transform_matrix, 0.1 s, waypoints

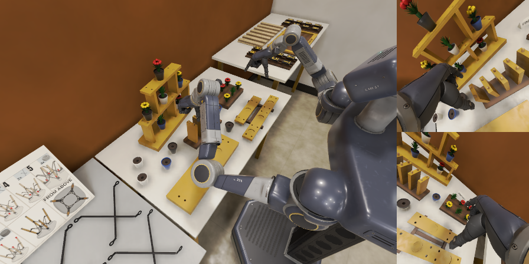R 459 -404 275, 0 0 -100, 100 0 0, 72, tips 15 -12 123, 15 105 124, 6 43 74, -10 40 66, -21 39 59. L 612 -18 206, -1 0 -100, -99 14 1, 50, tips 15 -2 126, 15 -90 127, 6 -44 73, -10 -40 65, -21 -39 59. Base. Camera 202 530 846, 37 -55 -74, -84 -54 -2
right matrix: 0.000 1.000 -0.002 0.459 1.000 0.000 0.002 -0.404 0.002 -0.002 -1.000 0.275; gripper: 0.072; thumb: 0.015 -0.012 0.123; index: 0.015 0.105 0.124; middle: 0.006 0.043 0.074; ring: -0.010 0.040 0.066; little: -0.021 0.039 0.059
left matrix: -0.138 -0.990 -0.005 0.612 -0.990 0.138 0.002 -0.018 -0.001 0.005 -1.000 0.206; gripper: 0.050; thumb: 0.015 -0.002 0.126; index: 0.015 -0.090 0.127; middle: 0.006 -0.044 0.073; ring: -0.010 -0.040 0.065; little: -0.021 -0.039 0.059
base: 0.000 0.000 0.000

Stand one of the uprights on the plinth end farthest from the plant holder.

right matrix: 0.000 1.000 -0.001 0.459 1.000 0.000 0.001 -0.404 0.001 -0.001 -1.000 0.275; gripper: 0.071; index: 0.016 0.106 0.124; ring: -0.010 0.039 0.067
left matrix: -0.101 -0.995 -0.006 0.612 -0.995 0.101 0.002 -0.019 -0.001 0.006 -1.000 0.195; gripper: 0.057; thumb: 0.015 0.003 0.124; index: 0.015 -0.094 0.125; middle: 0.006 -0.044 0.074; ring: -0.010 -0.040 0.066; little: -0.021 -0.039 0.060
base: 0.000 0.001 0.000
